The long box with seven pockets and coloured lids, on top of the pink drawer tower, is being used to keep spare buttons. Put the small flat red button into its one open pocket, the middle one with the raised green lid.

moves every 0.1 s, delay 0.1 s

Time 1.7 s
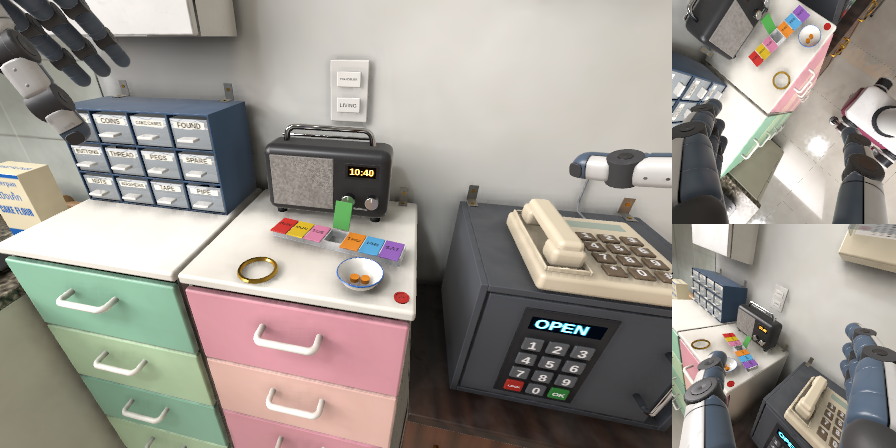C530 R561512311461507592584462538126t500425645i523574647m500574647r477574647e641529207 L443508326529590533537521410126t500576645i523426647m500426647r477426647e374510282

hold
Li500498499r500498499
Li500490495r500490495
Li500486493r500486493
Li500480489r500480489
Li500485491r500485491
Li500487491r500487491
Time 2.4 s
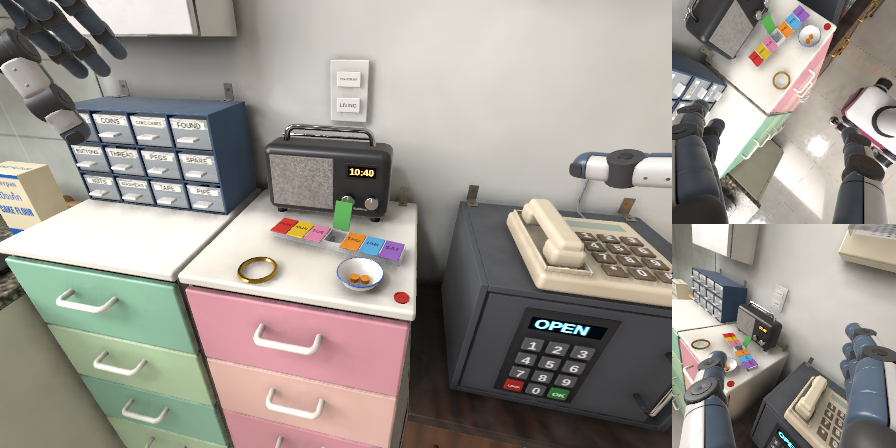C530 R561512311461507592584463538126t500425645i523574647m500574647r477574647e641529207 L443508326529590533537521410126t500576645i523412640m500426647r477412640e374510282

Li500491493r500491493
R500500500 L500500500
Lt500499500m500501500
L504501500500498499500t500491500m500509500
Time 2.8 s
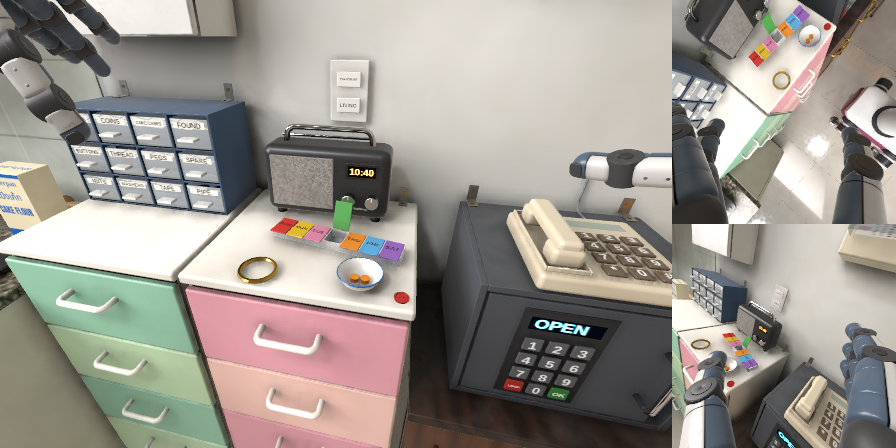C530 R561512311461507592584463538126t500425645i523574647m500574647r477574647e641529207 L443508326529590533537521410126t500576645i523399630m500426647r477399630e374510282

L509504501499495498500t500488500m500512500
L516507501498491497500t500489500m500511500
L521509502498488496500t500491499m500511499
L525511502497485495500t500493500m500511500
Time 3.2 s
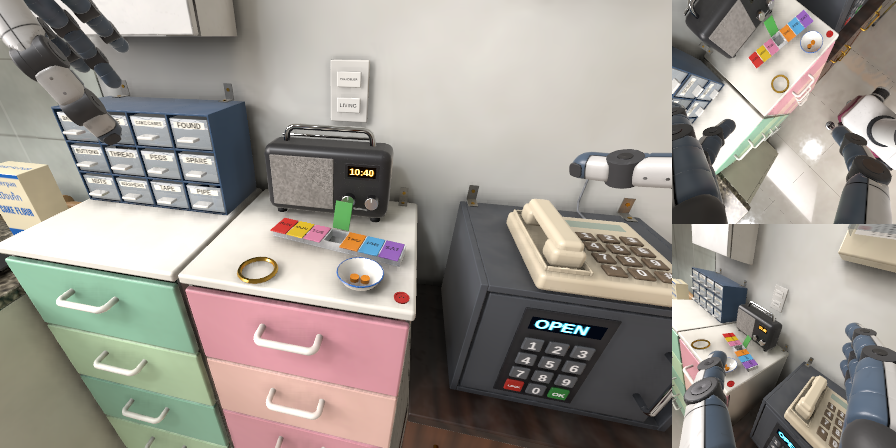C530 R561512311461507592584463538126t500425645i523574647m500574647r477574647e641529207 L446509326529590533544519412109t500565645i523398630m500438647r477398630e375510283

L528512502497484494500t500494500m500511500
L529513502497483494500t500494499m500512499
L529514503497482494500t500493499m500512495
L528515503497482493500t500492499m500512490
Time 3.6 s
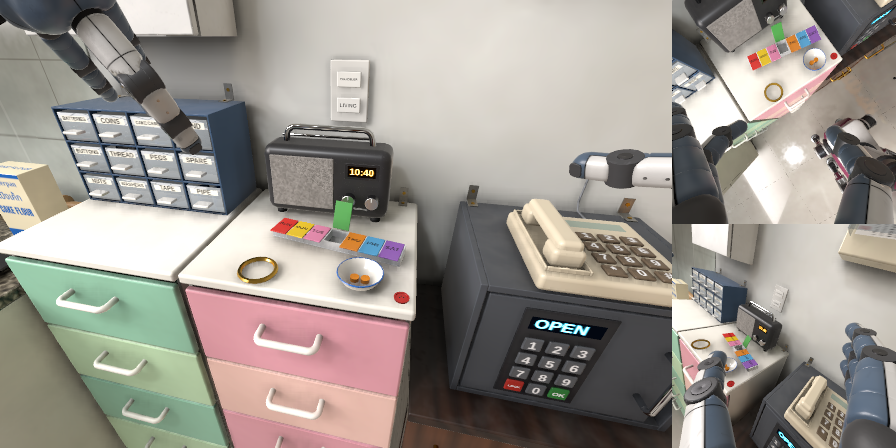C530 R561512311461507592584463538126t500425645i523574647m500574647r477574647e641529207 L459515327527589537566510426085t500557645i523398630m500453646r477398630e379507286

L528515502497482493500t500491500m500513486
L527515502497483493500t500491499m500512489
L527515502497483494500t500491495m500511494
L527516502497482494500t500490492m500508498
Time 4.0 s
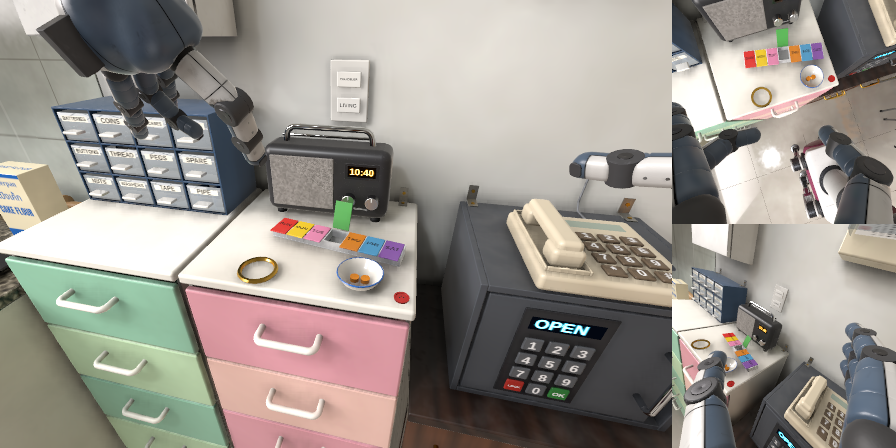C530 R561512311461507592584463538126t500425645i523574647m500574647r477574647e641529207 L470521329526588539584500445060t500547644i523398630m500470632r477398630e384503289

L527516502497482493500t500490489m500505499
L526516502497483493500t500488488
L525517502497483493500t500490491
L525517502497482494500t500492495m500501500
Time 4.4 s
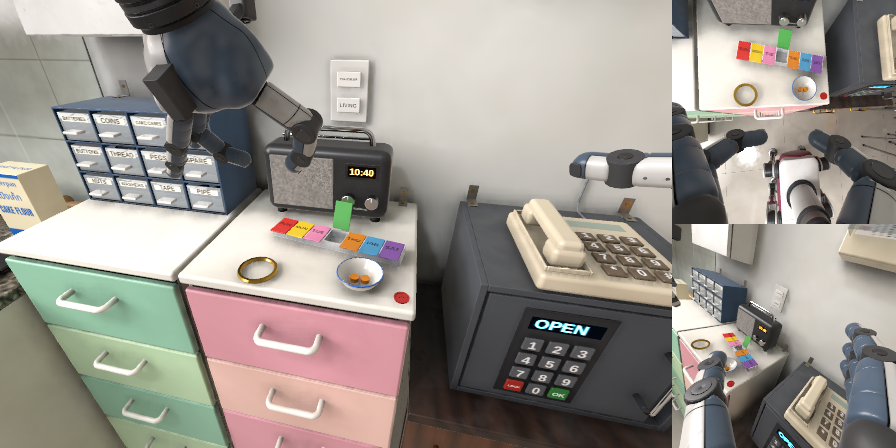C530 R561512311461507592584463538126t500425645i523574647m500574647r477574647e641529207 L481528329523588541594490468039t500533632i523398630m500476631r477398630e392500293

L524518502497482494500t500494499
L524518502497482494500t500504504i500499499m500504499r500499499e520496511
L523518502497483493500t500497501m500501500
L523518502497483493500
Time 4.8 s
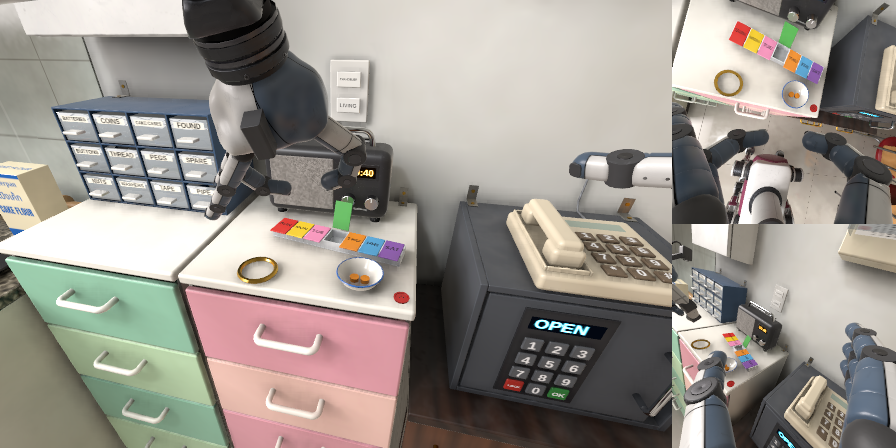C530 R561512311461507592584462538126t500425645i523574647m500574647r477574647e641529207 L492536330519588543598481495033t500529630i523399630m500478630r477399630e401497297

L523518502497482494500i500498498m500499500r500498498
L522519501497482494500m500499500
L522520502497483493500
L521520502497483493500
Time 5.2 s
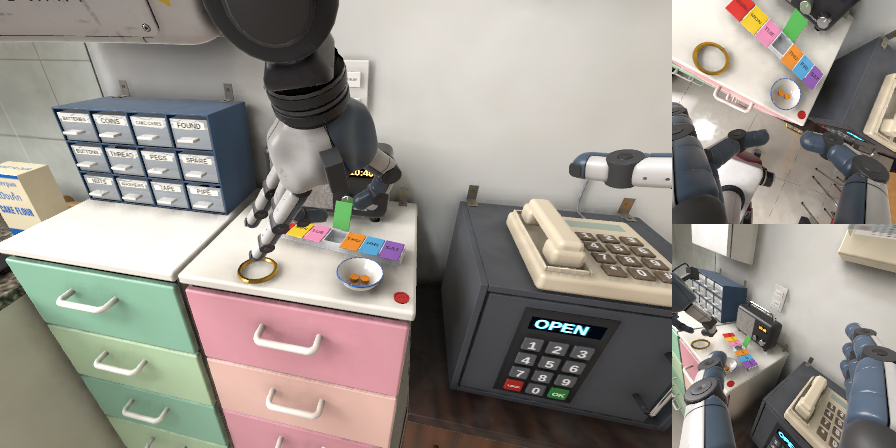C530 R561512312461507592584463538126t500425645i523574647m500574647r477574647e641529207 L501544331516589543594473521030t500525629i523399631m500477630r477399631e411495301

L520520502497482494500
L520520502497482494500
L520521502497483493500
L519521502497483493500
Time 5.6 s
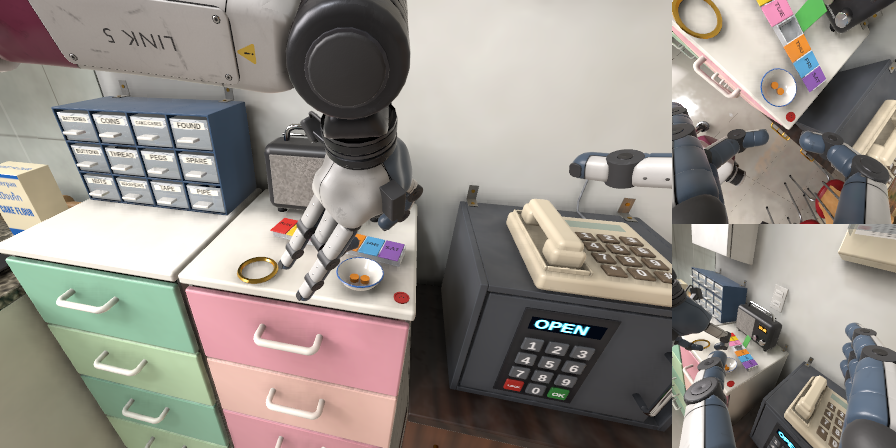C530 R561512312461507592584463538126t500425645i523574647m500574647r477574647e641529207 L509552332513589543583466545030t500525629i523399631m500477630r477399631e421494304

L519522501497482494500
L517520501497484495500
L514517501497486495500
L510513501498489496500
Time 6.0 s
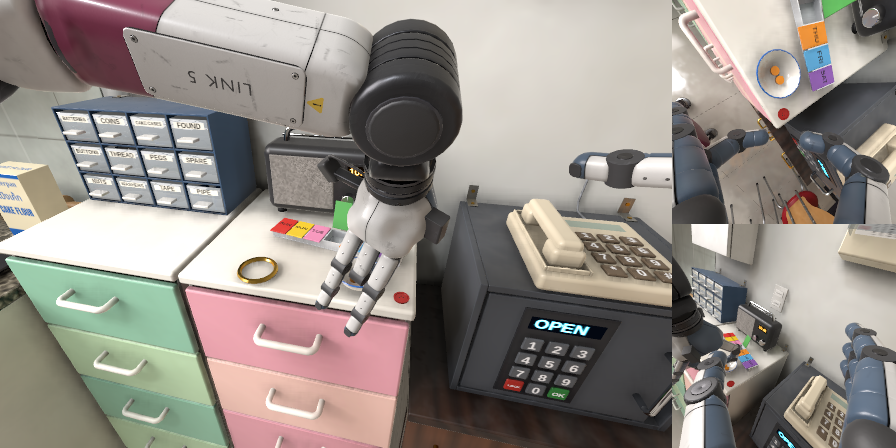C530 R561512312461507592584463538126t500425645i523574647m500574647r477574647e640529207 L517561333510590542566463565030t500525629i523399631m500477630r477399631e431495307

L507510501499492497500
L505506500499496498500
hold
hold
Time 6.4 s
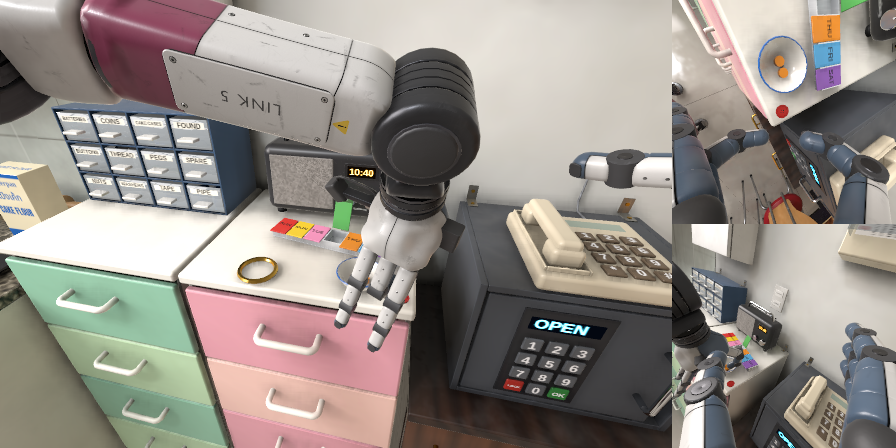C530 R561512311461507592584463538126t500425645i523574647m500574647r477574647e640529207 L519564333509591541558462572030t500525629i523399631m500477630r477399631e436497308

L500500500
hold
L500501501
L501504504496500501500
L502507507492500502500
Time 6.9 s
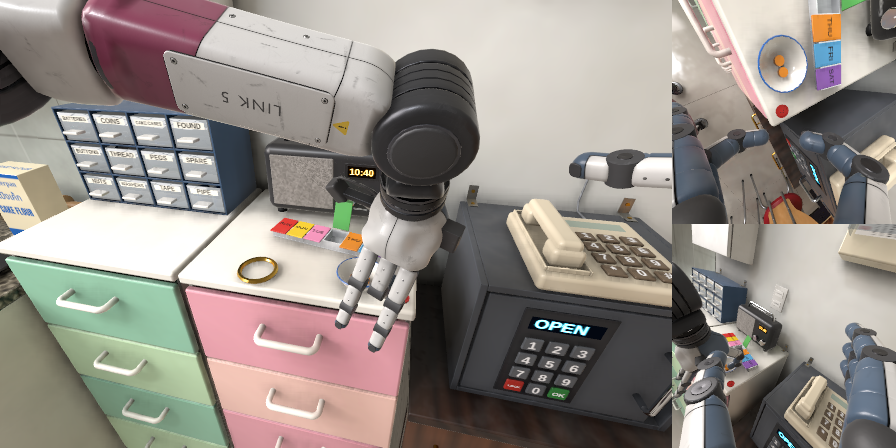C530 R561512312461507592584463538126t500425645i523574647m500574647r477574647e641529207 L520565333510591540558462572030t500525629i523399631m500477630r477399631e436497308

L503511509489500503500
L504512510487500503500
L504514510486500503500
L503515510485500503500
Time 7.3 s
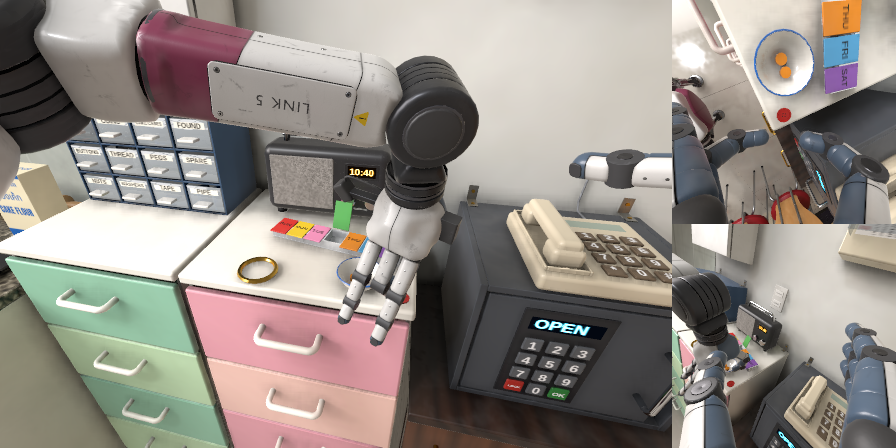C530 R561512311461507592584463538126t500425645i523574647m500574647r477574647e641529207 L521569336506597525559477577030t500525629i523399631m500477630r477399631e439502311

L502515509486500503500
L502514506488500503500
L502512504490500502500
L501509502492500502500
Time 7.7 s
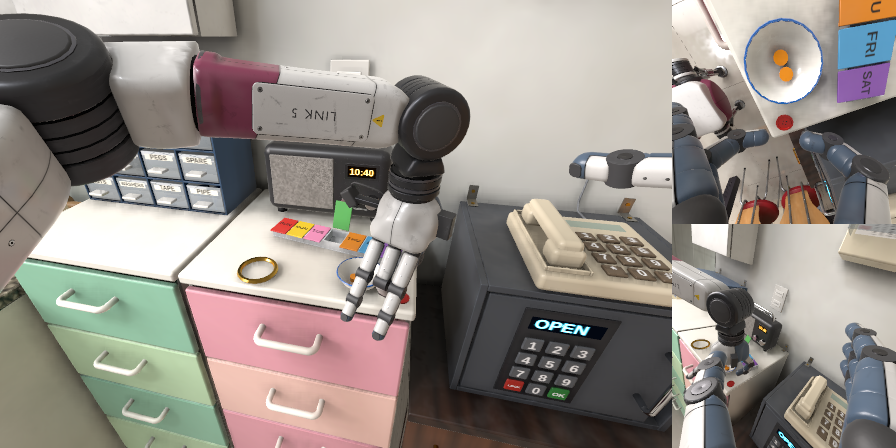C530 R561512311461507592584463538126t500425645i523574647m500574647r477574647e641529207 L522575339501600505560495580030t500525629i523399631m500477630r477399631e444510315

L500505501
L500502500
hold
hold
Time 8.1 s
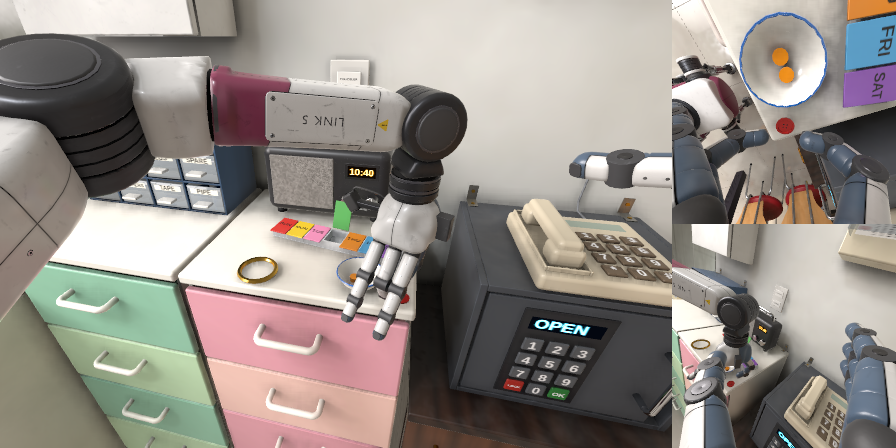C530 R561512311461507592584462538126t500425645i523574647m500574647r477574647e641529207 L522577339500600500560500580030t500525629i523399631m500477630r477399631e446513316

L500501500
L501505500
L502510499
L502514499
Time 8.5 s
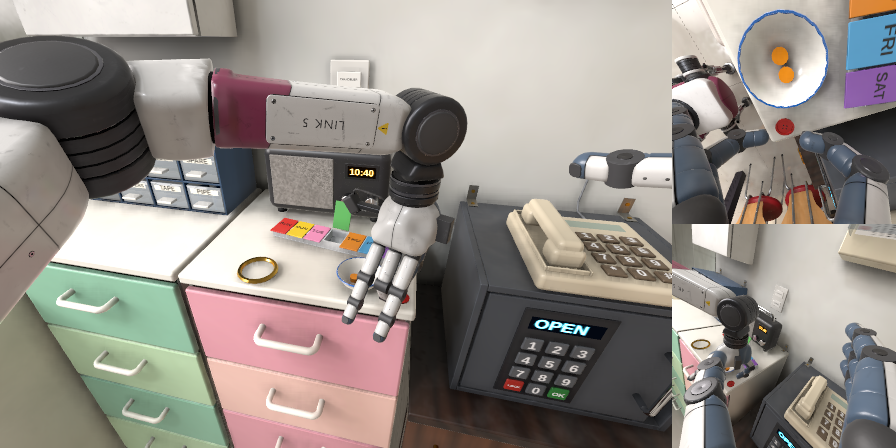C530 R561512312461507592584463538126t500425645i523574647m500574647r477574647e641529207 L522579339500600500560500580030t500525629i523399631m500477630r477399631e446513316

L501513499
L500510500
L500507500
L500504500
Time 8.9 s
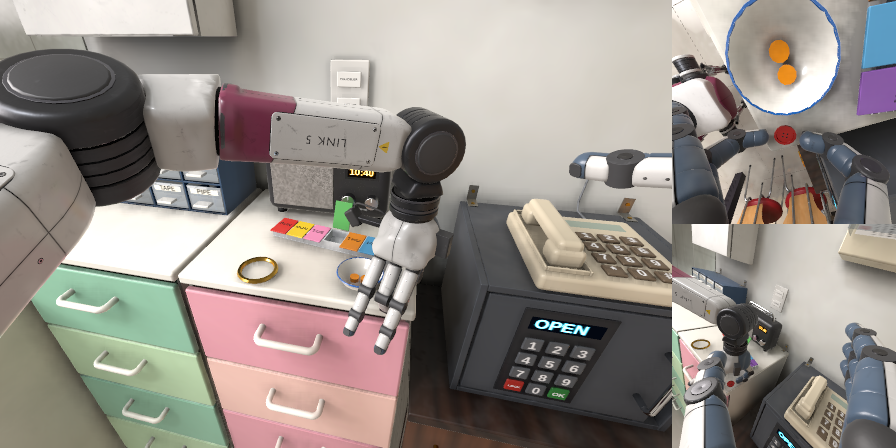C530 R561512311461507592584463538126t500425645i523574647m500574647r477574647e641529207 L523583339500600500560500580030t500525629i523399631m500477630r477399631e447515317

hold
Lt500497500i500498498m500503501r500498498
Lt500496500m500504501
Lm500504501
Lt500497501i500498498m500504501r500498498
Lt500497501m500504501
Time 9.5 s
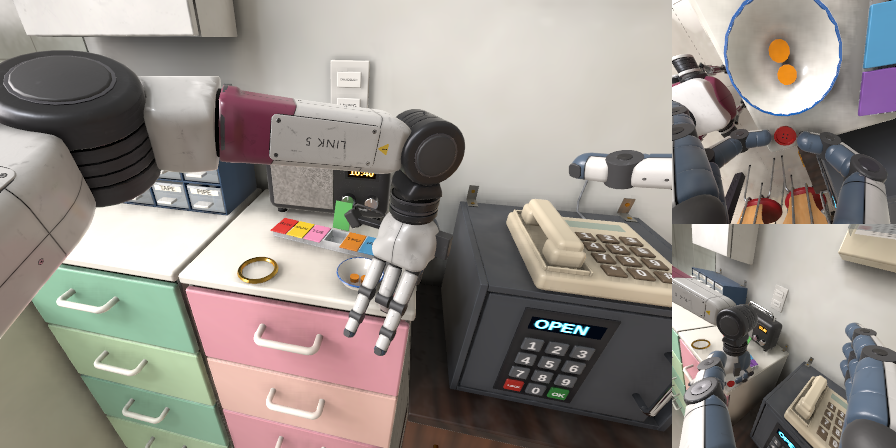C530 R561512312461507592584463538126t500425645i523574647m500574647r477574647e641529207 L523583339500600500560499580024t500522628i523399631m500481630r477399631e447516317

Lm500504501
Lt500497500m500505500
Lt500501500m500500501
Lt500499499i500499499m500503499r500499499
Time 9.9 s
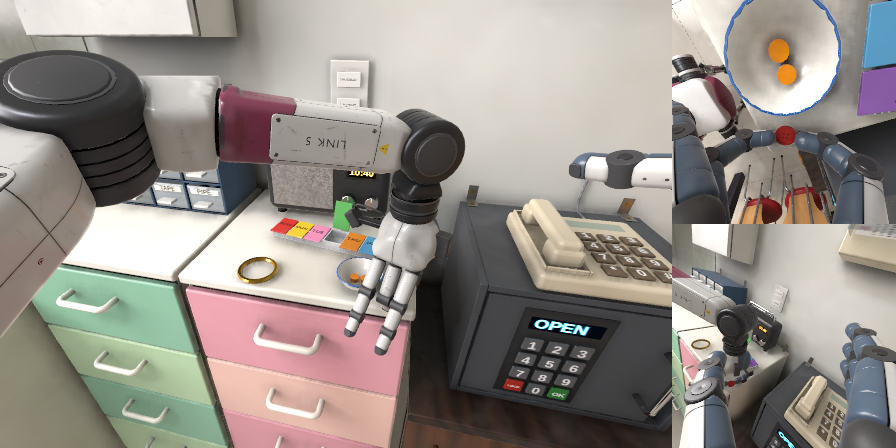C530 R561512312461507592584463538126t500425645i523574647m500574647r477574647e641529207 L523583339500600501560499580018t500520629i523400631m500484630r477400631e447516317

Lt500498499i500502502m500505498r500502502
Li500505504m500504498r500505504
Lt500497499i500505504m500505498r500505504
Li500505504r500505504
Li500505503r500505503
hold
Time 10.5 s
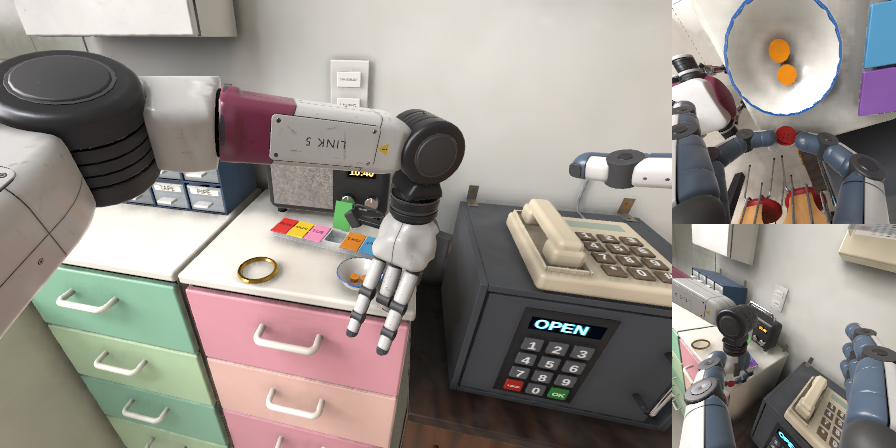C530 R561512312461507592584463538126t500425645i523574647m500574647r477574647e641529207 L523583339500600500560499580018t500520628i523405636m500485630r477405636e447516317

hold
L500498500i500505503r500505503
L500493500i500507504r500507504
L500487500
L499482500
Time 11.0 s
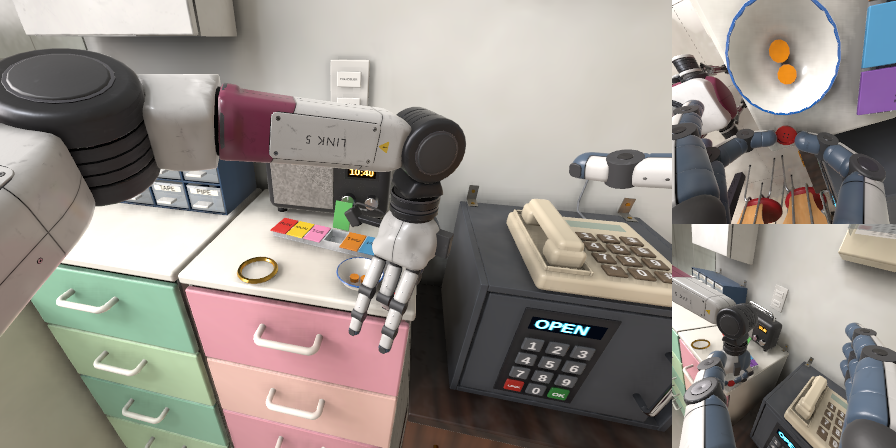C530 R561512311461507592584463538126t500425645i523574647m500574647r477574647e641529207 L523583339500600500560500580017t500520629i523411640m500485630r477411640e447515317

L499479502501503501500i500503501r500503501
L497477503503506502500
L495477506505511503500
L491477510507515504500
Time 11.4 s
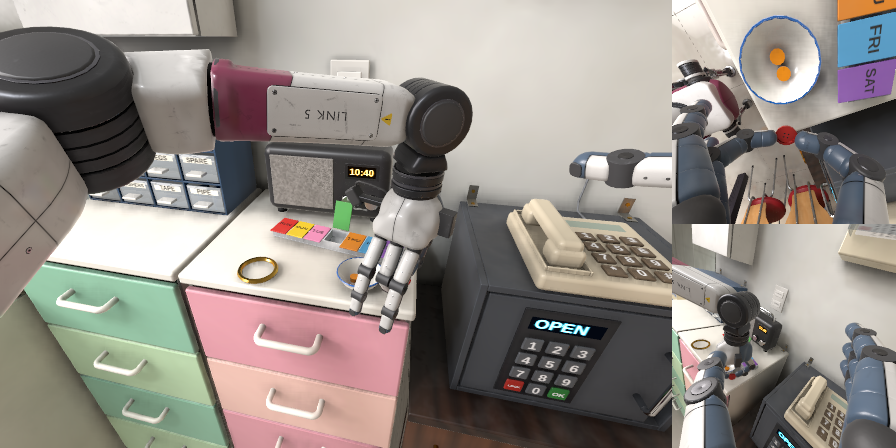C530 R561512311461507592584463538126t500425645i523574647m500574647r477574647e641529207 L522574340499600502563499577017t500520629i523418643m500485630r477418643e447511315

L488482514507517504500
L485487518508517504500
L482492520508516505500
L481496521508516505500
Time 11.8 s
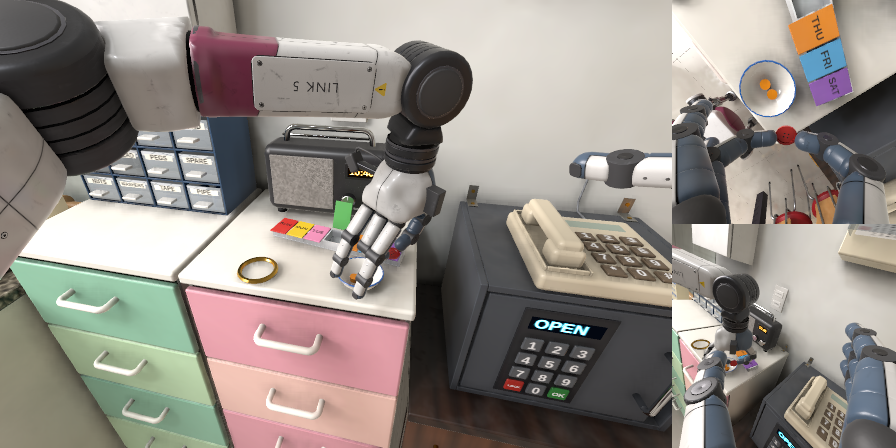C530 R561512311461507592584463538126t500425645i523574647m500574647r477574647e641529207 L517566346495599513579496561017t500520629i523418643m500485630r477418643e444507314

L482499521508517504500
L481501521508517504500
L481502521508517505500
L481503521507516504500
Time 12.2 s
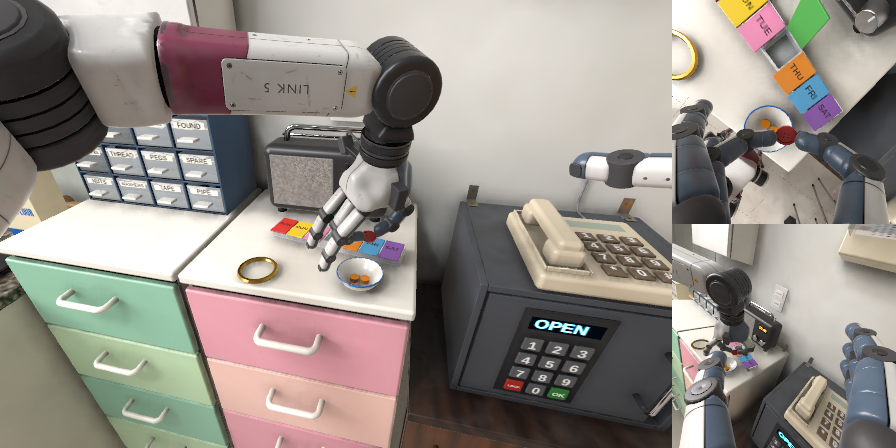C530 R561512311461507592584463538126t500425645i523574647m500574647r477574647e641529207 L509565355494596526592495539017t500520629i523418643m500485630r477418643e438506313

L481503521507516504500
L481504521508516504500
L483503519508515504500
L485503516506514504500e481508501
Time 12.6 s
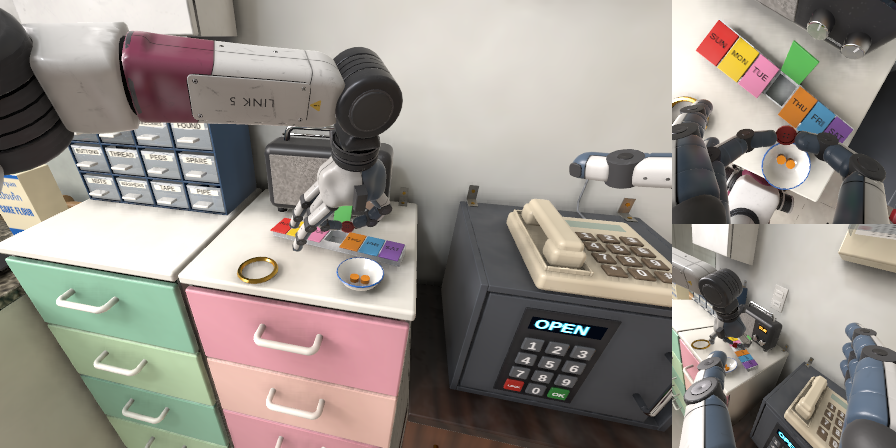C530 R561512311461507592584463538126t500425645i523574647m500574647r477574647e641529207 L502566362495593536598498519017t500520629i523418643m500485630r477418643e430507313

L487502514505511503500e485507501
L490502511504508502500t500496499m500504499
L495500506503505501500
hold
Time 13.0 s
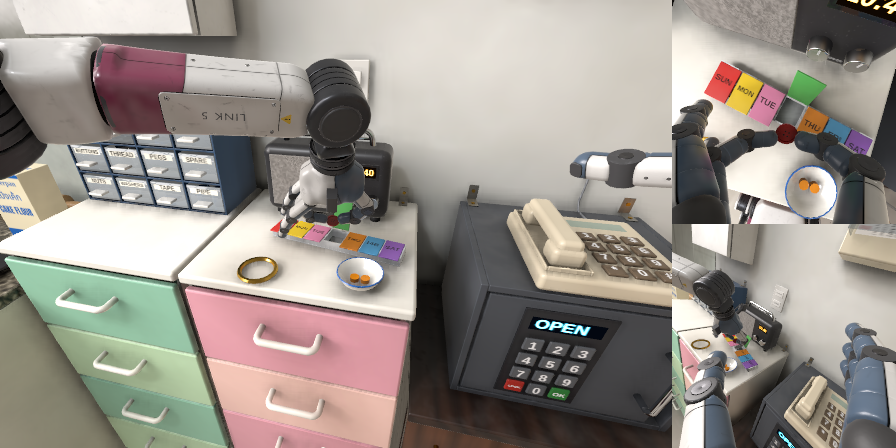C530 R561512311461507592584463538126t500425645i523574647m500574647r477574647e641529207 L496567369498590544600502501016t500520629i523418643m500486630r477418643e424509313

Lm500505498
Lm500506498
L500500500
L501502503
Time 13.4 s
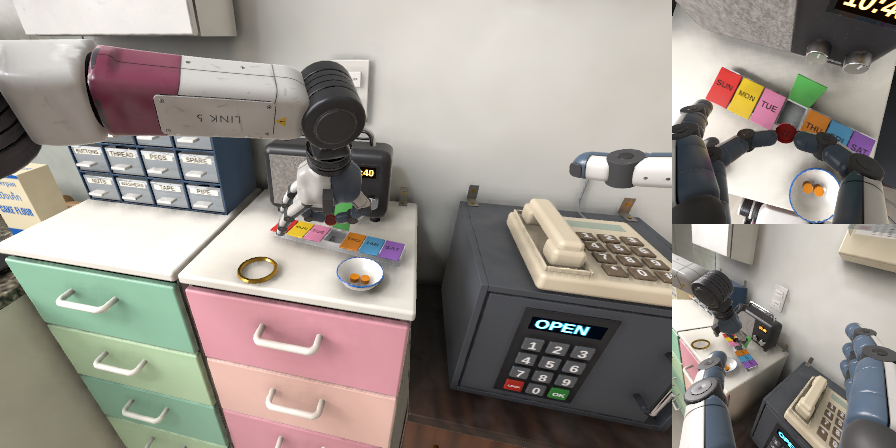C530 R561512311461507592584463538126t500425645i523574647m500574647r477574647e641529207 L496567370499589546600502498016t500519629i523418643m500486631r477418643e423510313

L504507508
L506512511
L506515511
L504516509
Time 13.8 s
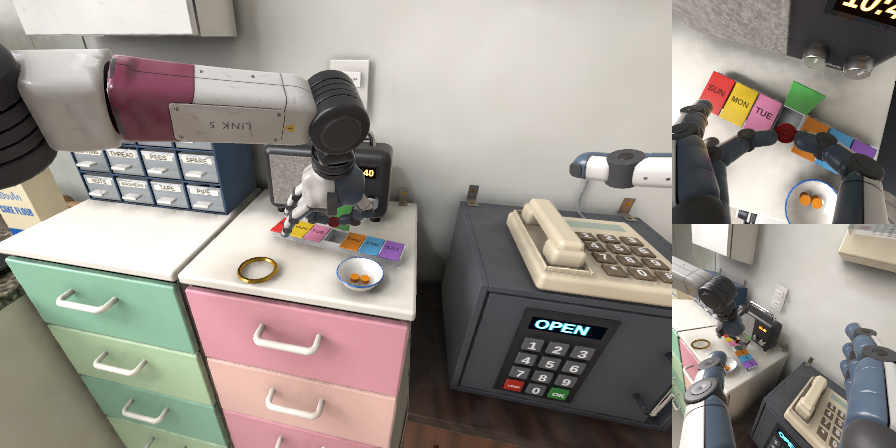C530 R561512311461507592584463538126t500425645i523574647m500574647r477574647e641529207 L497571373499589545600502498016t500519629i523418643m500486631r477418643e425511314

L502515505
L501513502
L500509501
L500504500
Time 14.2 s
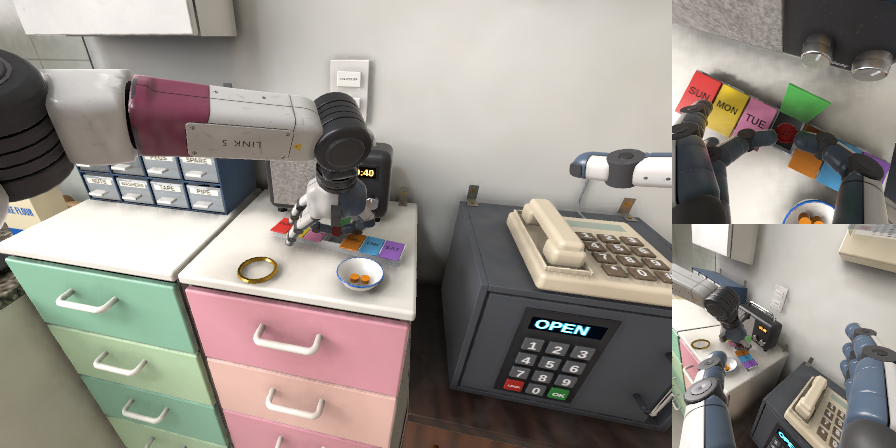C530 R561512311461507592584463538126t500425645i523574647m500574647r477574647e641529207 L498576375499589545600502498016t500519629i523418643m500486631r477418643e427514316

L500502500
hold
hold
hold
Lt500498499m500503498
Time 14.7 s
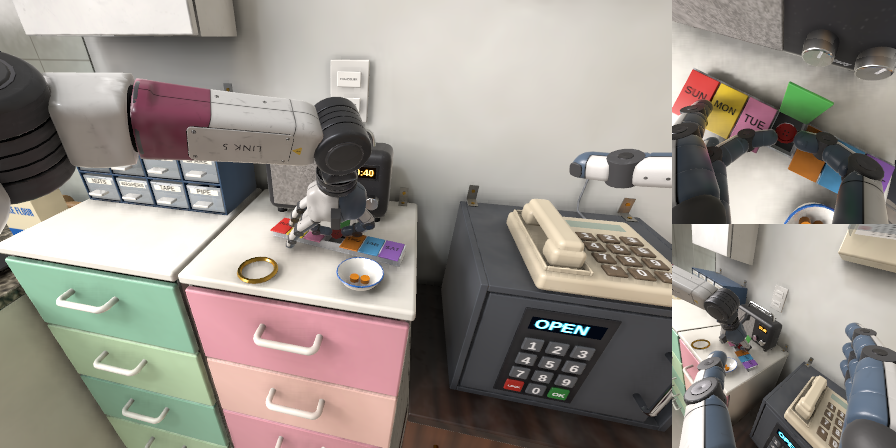C530 R561512311461507592584463538126t500425645i523574647m500574647r477574647e641529207 L498577375499589546600502498016t500519629i523418643m500486631r477418643e427515316

Lt500501500m500501500
Lt500502500m500498500
Lt500503500m500497500
Lt500504500m500495500
Lt500507500i500494497m500492500r500494497
Lt500505500i500487492r500487493
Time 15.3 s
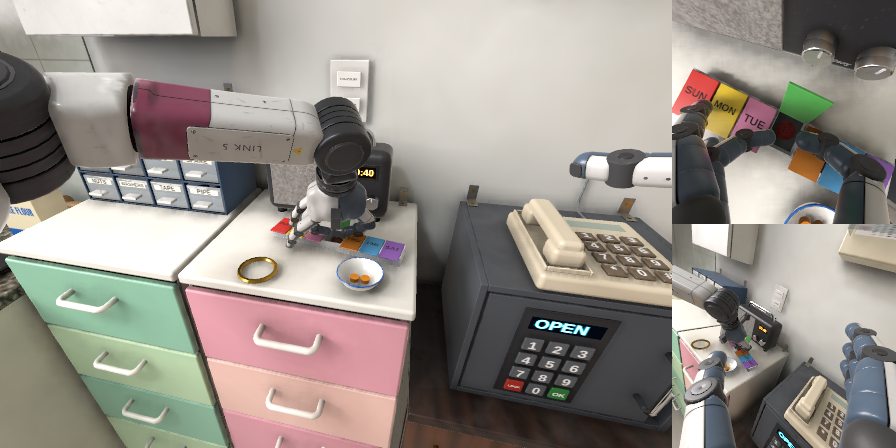C530 R561512311461507592584463538126t500425645i523574647m500574647r477574647e641529207 L498577375499589546600502498021t500522629i523418643m500483631r477418643e427515316

Lt500504500i500485491r500485491
L500500500t500503501i500487491r500487491
Lt500502500i500492494r500492493
L500497499i500495496r500495495
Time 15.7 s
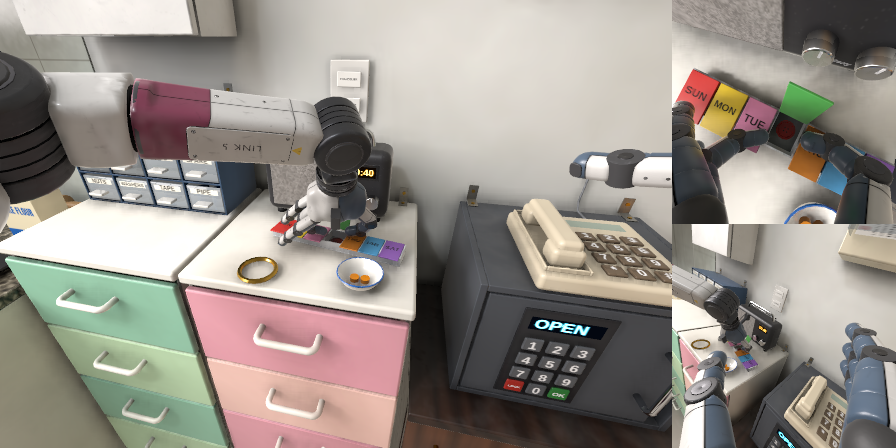C530 R561512311461507592584463538126t500425645i523574647m500574647r477574647e641529207 L498577375499589546600502498032t500526629i523403634m500477631r477403634e427515316

L499492498i500497497r500497497
L497484495t500498500i500498498
L495478492
L493472487t500507500m500491499
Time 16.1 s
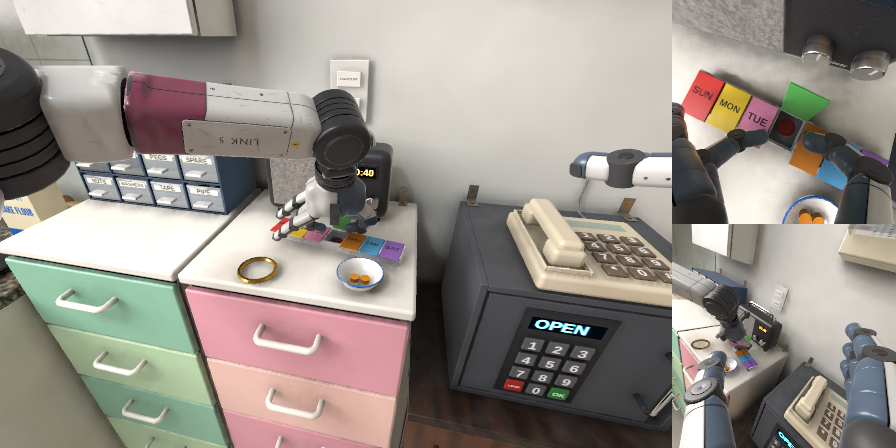C530 R561512311461507592584463538126t500425645i523574647m500574647r477574647e641529207 L498575375499589546600502498033t500527629i523399630m500477631r477399630e426513315

L490466481t500511506m500486507
L487463476t500512508
L485463473
L485466473
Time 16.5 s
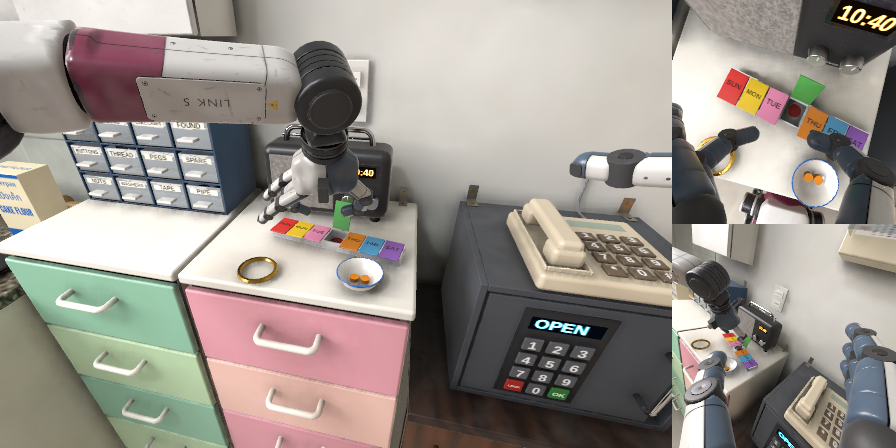C530 R561512311461507592584463538126t500425645i523574647m500574647r477574647e641529207 L494562368499589546600502498048t500533632i523398629m500467635r477398629e420506311

L486471474t500502501
L488476477
L490481482
L493487488
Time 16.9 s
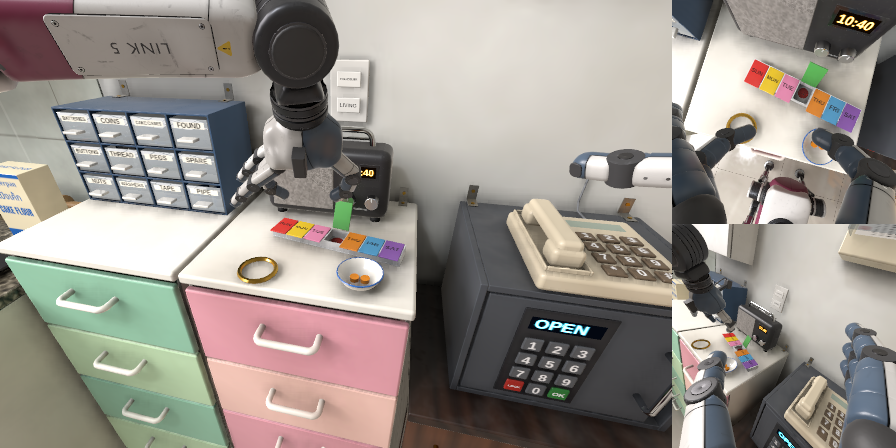C530 R561512311461507592584463538126t500425645i523574647m500574647r477574647e641529207 L488548357499589546600502498059t500539637i523398629m500463638r477398629e413500305

hold
hold
hold
L500500500
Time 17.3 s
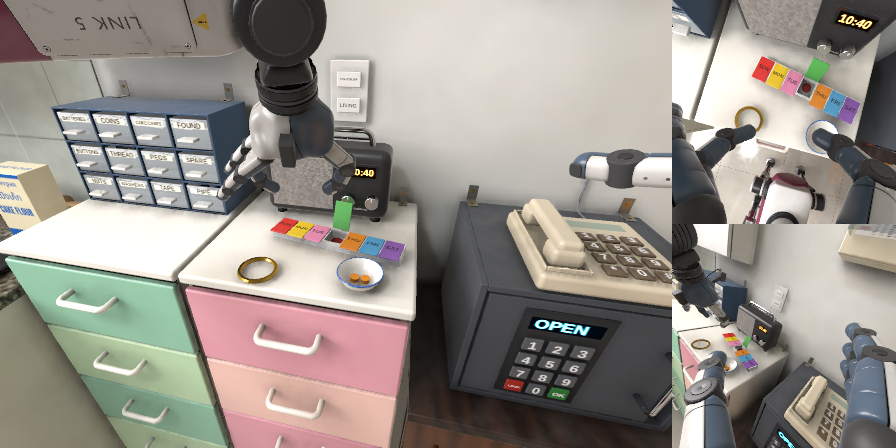C530 R561512311461507592584463538126t500425645i523574647m500574647r477574647e641529207 L486545353499589546600502498059t500539636i523398629m500463638r477398629e411498303

hold
hold
hold
hold
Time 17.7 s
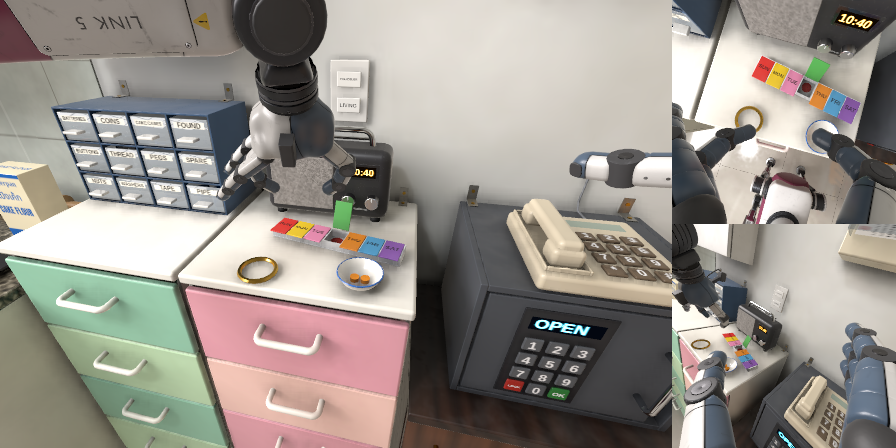C530 R561512311461507592584463538126t500425645i523574647m500574647r477574647e641529207 L486545353499589546600502498059t500539636i523398629m500463638r477398629e411498303

hold
hold
hold
hold
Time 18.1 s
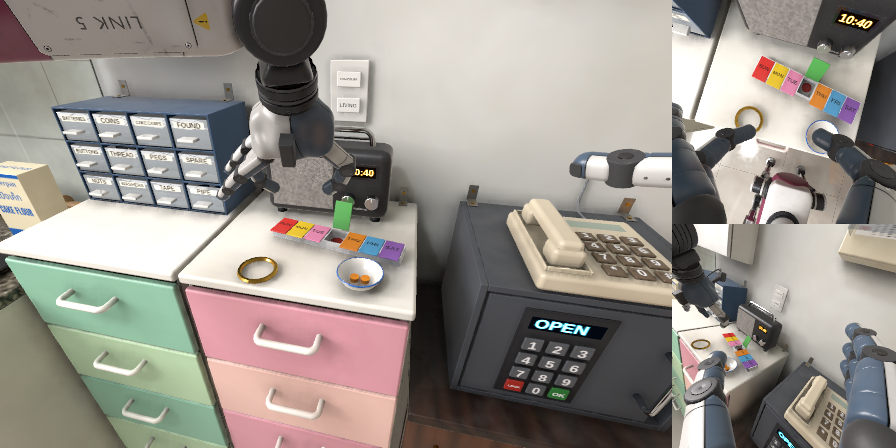C530 R561512311461507592584463538126t500425645i523574647m500574647r477574647e641529207 L486545353499589546600502498059t500539636i523398629m500463638r477398629e411498303

done
